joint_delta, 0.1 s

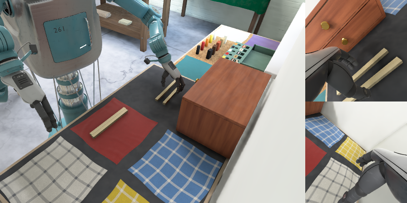R joints 38 25 2 121 27 -113 12, 491 -311 226, 0 0 -100, 100 0 0, 96, tips 15 -12 123, 21 106 124, 4 106 125. L joints 44 49 -55 104 25 -68 61, 526 276 32, 0 0 -100, -99 -16 0, 68, tips 15 -5 125, 21 -88 126, 4 -88 126. Torso joints 315. Base. Camera 1003 -429 687, -48 57 -67, 73 68 6

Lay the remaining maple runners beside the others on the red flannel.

Rt500500500 L493497498494492508503501t500500500i500500500m500500500
